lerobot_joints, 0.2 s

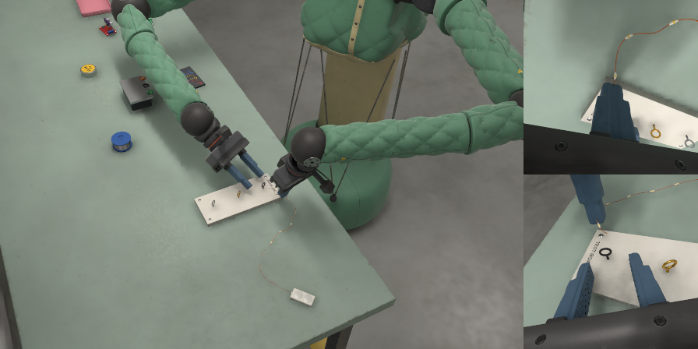R joints 75 39 -87 101 -67 32 -43, 789 47 834, 9 86 -50, 99 -11 0, 40. L joints 89 44 -95 100 99 -72 -55, 791 137 838, -5 -28 -96, 95 -32 5, 0. Torso joints 557. Camera 1602 509 1876, -59 -32 -74, -50 87 3
{"right_j1.pos": 74.9, "right_j2.pos": 39.3, "right_j3.pos": -87.3, "right_j4.pos": 101.4, "right_j5.pos": -67.2, "right_j6.pos": 32.4, "right_j7.pos": -42.8, "right_grip.pos": 36, "left_j1.pos": 88.8, "left_j2.pos": 43.9, "left_j3.pos": -94.9, "left_j4.pos": 100.4, "left_j5.pos": 99.4, "left_j6.pos": -72.2, "left_j7.pos": -54.8, "left_grip.pos": 0, "t1.pos": 556.8}

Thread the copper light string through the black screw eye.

{"right_j1.pos": 74.9, "right_j2.pos": 39.3, "right_j3.pos": -87.2, "right_j4.pos": 101.5, "right_j5.pos": -67.2, "right_j6.pos": 32.4, "right_j7.pos": -42.8, "right_grip.pos": 36, "left_j1.pos": 88.7, "left_j2.pos": 43.7, "left_j3.pos": -94.8, "left_j4.pos": 100.4, "left_j5.pos": 99.3, "left_j6.pos": -72.1, "left_j7.pos": -54.7, "left_grip.pos": 0, "t1.pos": 556.8}
